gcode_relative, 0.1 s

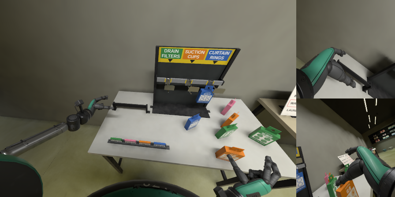R 248 -383 197, 94 -32 -7, -21 -75 63, 96, tips 15 -12 123, 24 105 124, 6 106 125, -10 40 66, -21 39 60. L 509 309 189, 60 -71 -38, -76 -65 1, 96, tips 15 12 123, 24 -105 125, 6 -107 125, -10 -40 66, -21 -39 59. Base. Head 6 43. Camera 86 8 653, 72 7 -69, 10 -100 0

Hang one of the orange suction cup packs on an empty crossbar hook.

T1 G91 G1 X-3.7 Y-1.9 Z-12.6 A3.9 B1.3 C0.3 S96.0
